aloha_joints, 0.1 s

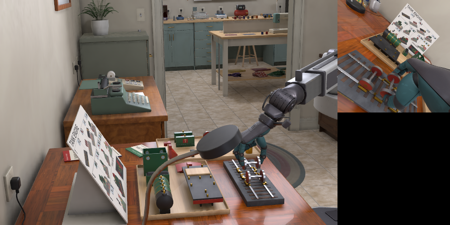R joints -37 85 124 -29 -61 53, 629 353 83, 0 0 -100, 99 -12 0, 50, tips 15 13 122, 23 78 123, 6 78 123, -7 28 64, -17 31 56. Torso joints 586. Base. Camera 1209 1696 659, -21 -94 -26, -97 23 -3
[-0.654, 1.482, 0.124, -0.506, -1.065, 0.920, 0.54, 0.015, 0.013, 0.122, 0.023, 0.078, 0.123, 0.006, 0.078, 0.123, -0.007, 0.028, 0.064, -0.017, 0.031, 0.056, 0.586, 0.000, 0.000, 0.000]

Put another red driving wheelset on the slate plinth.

[-0.654, 1.465, 0.124, -0.512, -1.050, 0.932, 0.38, 0.016, 0.028, 0.120, 0.023, 0.071, 0.123, 0.006, 0.070, 0.122, -0.008, 0.028, 0.063, -0.017, 0.031, 0.056, 0.586, 0.000, 0.000, 0.000]
